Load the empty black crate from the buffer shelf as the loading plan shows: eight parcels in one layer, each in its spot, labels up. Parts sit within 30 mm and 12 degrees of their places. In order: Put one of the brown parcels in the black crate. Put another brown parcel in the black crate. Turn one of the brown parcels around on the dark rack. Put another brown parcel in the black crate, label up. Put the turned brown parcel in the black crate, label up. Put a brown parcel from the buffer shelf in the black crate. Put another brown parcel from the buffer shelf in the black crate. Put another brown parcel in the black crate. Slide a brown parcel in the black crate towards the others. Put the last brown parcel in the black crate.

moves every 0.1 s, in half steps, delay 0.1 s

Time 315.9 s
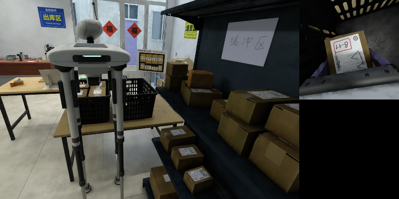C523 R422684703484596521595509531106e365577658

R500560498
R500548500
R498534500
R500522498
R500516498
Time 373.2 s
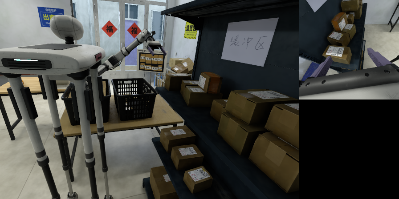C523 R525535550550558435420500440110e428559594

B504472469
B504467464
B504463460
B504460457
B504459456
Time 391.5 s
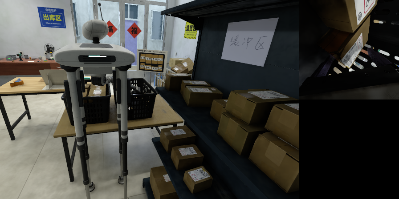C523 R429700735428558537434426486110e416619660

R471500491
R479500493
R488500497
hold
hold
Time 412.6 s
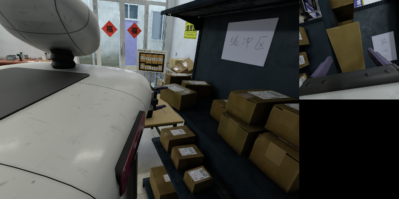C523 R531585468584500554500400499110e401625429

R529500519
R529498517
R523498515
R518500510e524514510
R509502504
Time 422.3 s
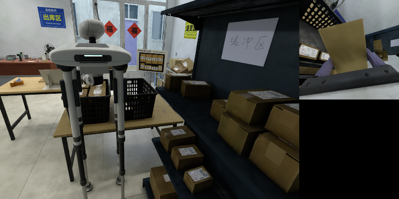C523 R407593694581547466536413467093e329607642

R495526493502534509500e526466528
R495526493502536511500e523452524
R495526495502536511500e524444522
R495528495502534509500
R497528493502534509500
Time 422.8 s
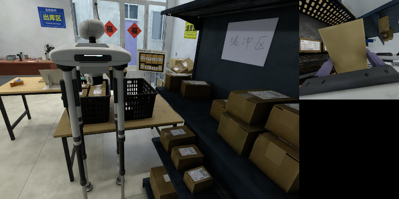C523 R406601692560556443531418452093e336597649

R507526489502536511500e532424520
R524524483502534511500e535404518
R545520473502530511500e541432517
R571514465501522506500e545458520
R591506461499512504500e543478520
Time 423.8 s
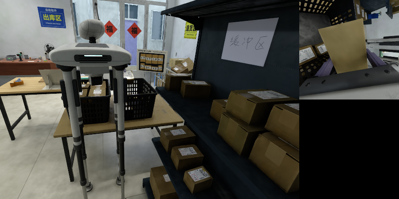C523 R440609676528563428520422440093e358579659

R600496455
R602496457498502500500
R600496457498504500500
R600496457498504502500
R597502458
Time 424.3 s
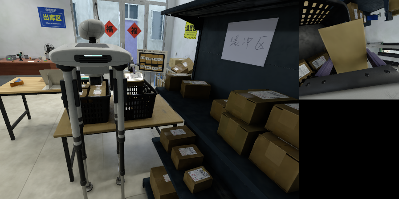C523 R464609666526563427518423440093e372578663

R577526468500502500500
R552556479
R525584489
R509600498
R500606502
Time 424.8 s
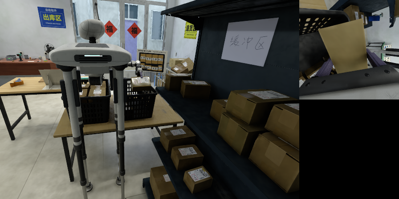C523 R482621659524564427518423438093e386584665

R498606502
R498606500
R500602502
R500586502
R498562500
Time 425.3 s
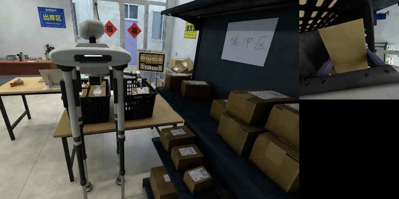C523 R482653659524564427518423439093e387602666

R498530500
R500508500
hold
R500496500496500501500
hold
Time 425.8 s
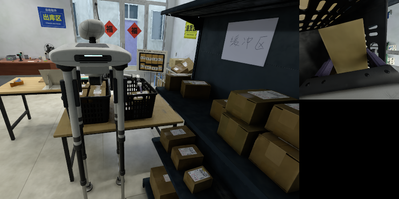C523 R482660659524564427518423439093e388605665

R498496500496500501500
hold
hold
R500496500e506474501
Re512446503
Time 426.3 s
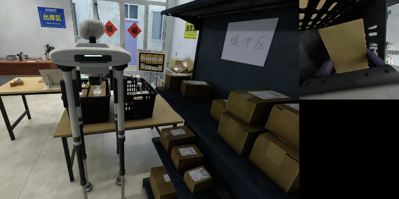C523 R482660659524563426518422440093e389603665

Re520440504
hold
R500496500e523444497
Re526440496
hold
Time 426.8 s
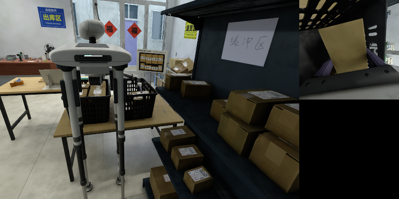C523 R482660659524563426518422440093e392591666

hold
hold
R513506495496500501500
R527520490
R527542488496500501500
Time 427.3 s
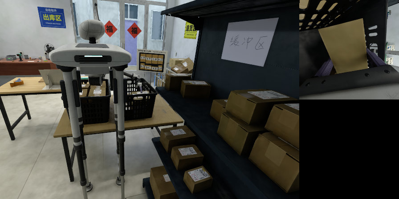C523 R484661658523563426519422440093e397590665

R516560493
R507572495
R502574498
R500570500
R498566500
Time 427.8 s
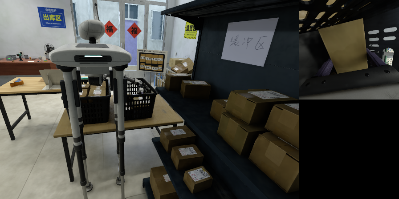C523 R488679657523562425519422441093e402603664

R498554500
R498538500e514520493
R498524500e511514496
R500516498
R500508498
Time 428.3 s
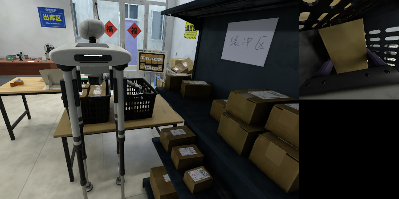C523 R487691657523562425519422441093e405609663

hold
hold
R500496500498500502500
hold
R498500500500500500517
hold
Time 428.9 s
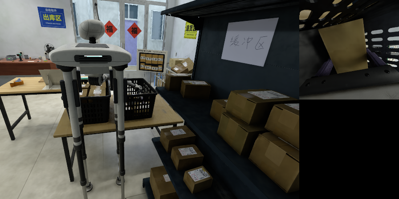C523 R487692656523562425519422441093e405610663

hold
hold
hold
hold
R501506496
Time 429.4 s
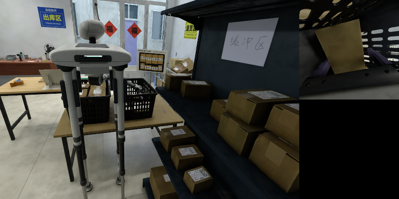C523 R487692656523562425519422441110e405610663

R502518492
R501524496
R498522510
R492514525
R489508532
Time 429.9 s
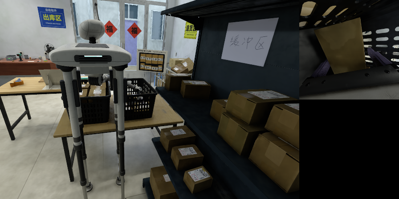C523 R487697658523562425519421441110e407614662

R491502533
R492496527
R494494519
R495492515
R498494510
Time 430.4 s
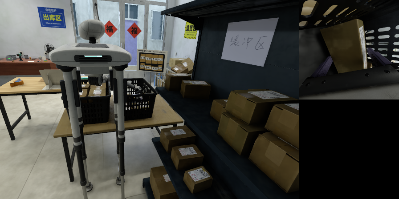C523 R485696665523562425519421441110e408615661

hold
hold
hold
R488502497
R477502493
R472502488
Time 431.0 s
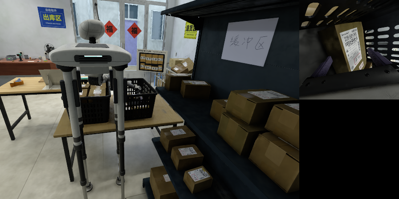C523 R483696665523562425519422441110e406615662

R475502482
R489502475
R502500472
R509500471
R509500471e500492502
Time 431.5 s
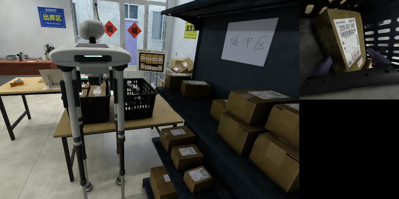C523 R480697659523562425519422441110e400613663

R508500475e502490500
R506498481
R505500489
hold
hold
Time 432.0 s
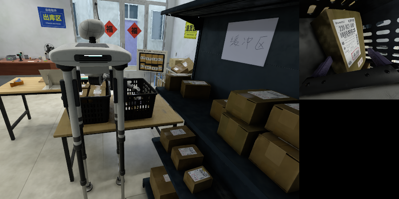C523 R481697654523562425519422441110e401611664

hold
R496484509
R494462517
R496432518
R498408508
R500394502
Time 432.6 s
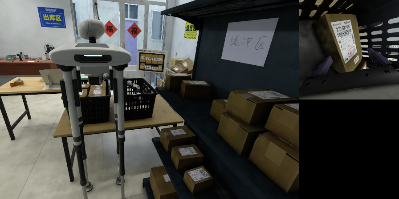C523 R481686657523562425519422441110e397603665

R500392500
R502394500e484430500
R503394497e486428497
R501394494e485434495
R501394494e485438493
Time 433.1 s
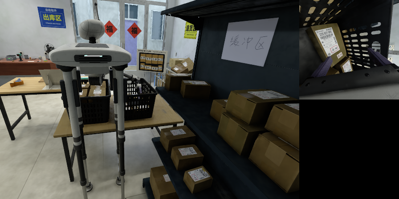C523 R481657656523562425520422441110e392584665

R501394494
R500396498502498502500
R490414516510494508500
R479436538517488516486
R472464553522486519500e480462487
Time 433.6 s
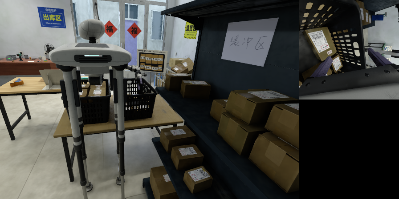C523 R480631658523567430525426437110e388567661

R466486560524484520500e474490496
R466496562524482520500e476498499
R466496562526482520500e480500500
R466492560526482520500e482502500
R466490562524480520500e482500498
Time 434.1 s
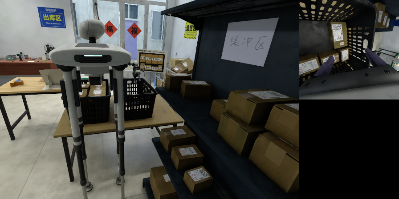C523 R470627674518585451548449429096e381566660

R464488562525480518500e482500498
R464486562525480516500e480498498
R464482562526478514500e482492496
R464478562526476514500e482494496
R462476561526476514500e484502498
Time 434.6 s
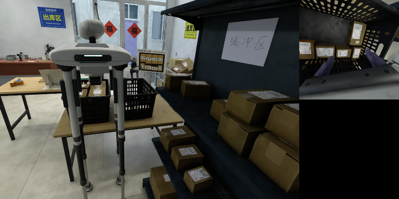C523 R460623691511596474568474432096e376565660

R462474559526476514500e486498497
R462472559526476512500e485494495
R463470557526476510500e485488493
R461468555524474510500e486484491
R459466554525474508500e487490495
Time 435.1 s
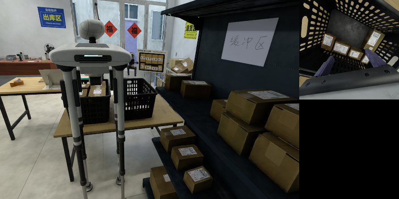C523 R450616707503600499584497446096e373563658

R460462552525474508500e485494495
R458462550525474508500e486498497
R458458550525474506500e487490493
R458456548525474506500e489492493
R457454546526474504500e487496495
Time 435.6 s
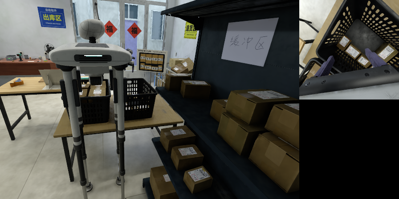C523 R438605721494597522594513470096e369561657

R457454544526474504500
R456452541526474504500e488482489
R456448539528474502500e487496495
R455448537528474502500
R453448535527474500500
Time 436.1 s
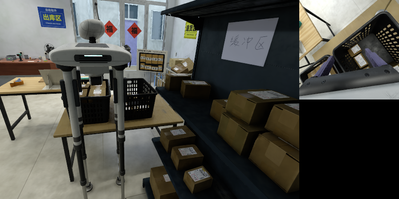C523 R427592732484589542598519498096e365559655

R454444533527474500500e487492493
R455442529527474500500e490502498
R453444526527474500500
R454442524527474498500e490490492
R454438522527476498500e489498495
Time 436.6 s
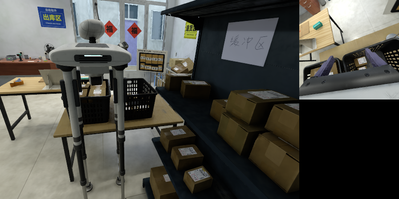C523 R414576740471577557595516526096e362556652

R452440522527476498500e491494494
R452442522529476498500
R454442521527476498500e495492493
R461450518523480499500e502504502
R472464514516484500500e502504502
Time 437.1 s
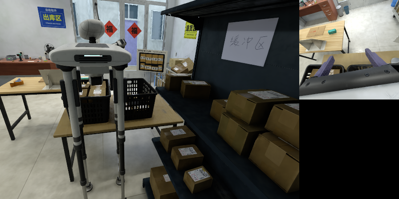C523 R402562745460563567588505548096e361554651

R484480507
R494494501504498501500
R500500500502500500500
hold
B499500500
